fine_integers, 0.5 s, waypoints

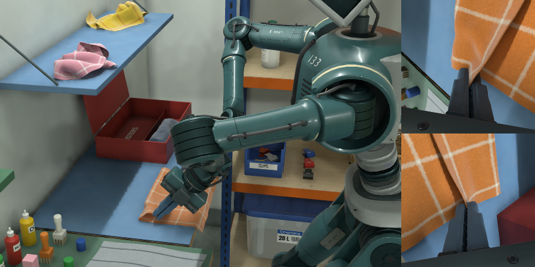R 453 -119 27, 64 -4 -77, 77 1 64, 2. L 470 130 29, 67 7 -74, -74 0 -67, 2. Base. Camera 150 1269 799, 17 -89 -42, -98 -19 0
45319,-11944,2734,18081,17986,6123,177,47029,12979,2873,-17915,17465,-6171,185,0,0,0

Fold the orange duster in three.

43344,-12006,3902,17884,17908,6416,2337,44450,12962,3985,-17717,17445,-6728,2341,2,2,-1
